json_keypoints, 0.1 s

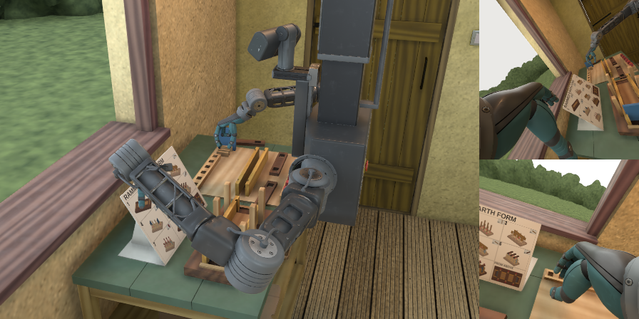R 464 -371 238, 5 28 -96, 99 -15 1, 27, tips 15 26 124, 24 67 125, 6 68 125, -10 40 66. L 470 328 434, 13 -23 -96, -48 84 -26, 96, tips 15 12 123, 21 -106 124, 4 -106 125, -13 -107 122. Base. Camera -97 1332 1104, 25 -85 -46, -96 -28 0
{"right": {"points": [458.7, -405.3, 352.7, 441.3, -367.6, 237.7, 487.7, -374.6, 238.0], "thumb": [14.6, 25.8, 124.3], "index": [23.5, 67.5, 125.3], "middle": [5.9, 68.0, 125.3], "ring": [-9.8, 40.4, 65.9]}, "left": {"points": [453.8, 355.6, 549.9, 442.1, 377.0, 418.9, 497.7, 279.9, 449.4], "thumb": [15.1, 12.0, 123.1], "index": [21.1, -105.7, 124.2], "middle": [4.0, -106.3, 125.3], "ring": [-12.5, -106.8, 121.6]}, "base": [0.0, 0.0, 0.000]}

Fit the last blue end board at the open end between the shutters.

{"right": {"points": [466.3, -455.9, 348.9, 456.6, -416.0, 233.8, 500.7, -432.9, 233.8], "thumb": [14.8, 25.7, 124.3], "index": [23.5, 68.2, 125.3], "middle": [5.9, 67.7, 125.4], "ring": [-9.8, 40.4, 65.4]}, "left": {"points": [453.8, 355.6, 548.8, 441.8, 376.9, 417.8, 497.5, 279.8, 448.2]}, "base": [-0.1, 0.0, 0.000]}
